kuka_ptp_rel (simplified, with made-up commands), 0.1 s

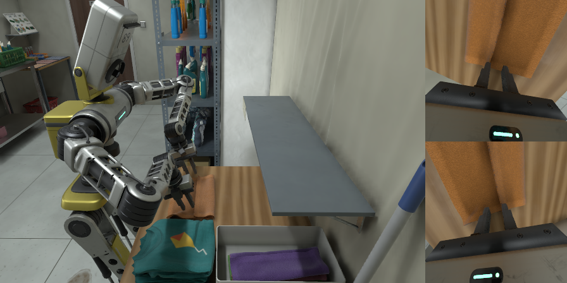R joints 76 42 -104 132 -134 75 5, 341 -102 879, 32 12 -94, 94 4 33, 26. L joints 91 40 -121 135 -133 68 18, 334 124 880, 32 -7 -94, -95 -4 -32, 25. Torso joints 443. Base. Camera 462 -931 1559, -3 89 -45, 100 3 -1

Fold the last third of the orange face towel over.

R: PTP_REL {A1 0.24, A2 0.12, A3 0.90, A4 -0.38, A5 3.07, A6 -0.05, A7 -1.43}
R: GRIP(27.2)
L: PTP_REL {A1 0.95, A2 0.04, A3 0.10, A4 -0.37, A5 3.26, A6 -0.89, A7 -1.38}
L: GRIP(26.9)
